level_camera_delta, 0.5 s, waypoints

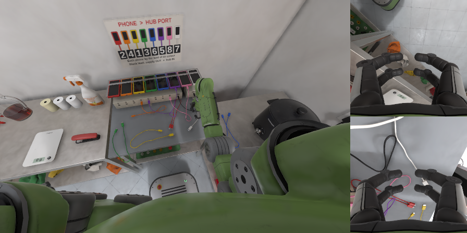R 147 669 439, 0 100 0, 32 0 -95, 23, tips 19 -19 130, 18 20 130, -18 19 131, -18 -20 130. L -572 635 -42, 0 100 0, -55 0 -84, 21, tips 18 18 131, 18 -18 130, -18 -19 130, -18 19 131. Base. Camera 738, 0 85 53, 100 0 0

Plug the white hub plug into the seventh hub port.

R486535454499434500499i500500500m500500500r500500500 L500500500500500500499t500499499i500500500m500500500r500500500 B500500500
